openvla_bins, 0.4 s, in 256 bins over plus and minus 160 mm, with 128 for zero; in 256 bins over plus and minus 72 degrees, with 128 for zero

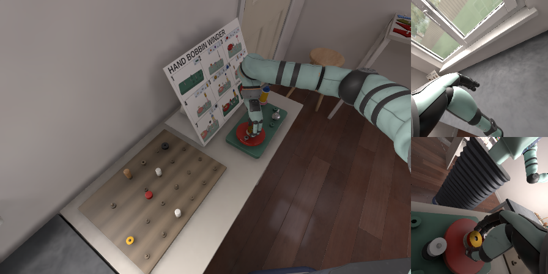R 163 -29 722, -3 61 79, 12 79 -60, 33, tips 13 17 104, 20 62 105, 5 62 105. L -121 418 47, -3 61 79, 100 -5 7, 81, tips 13 10 103, 18 -89 104, 3 -90 105. Base. Camera 612, 3 -61 -79

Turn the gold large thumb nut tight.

128 128 128 128 129 129 86 128 130 128 128 125 128 128 125 128 128 128 128 128 128 128 255 128 128 128 128 128 128 128 128 128 128 128 128
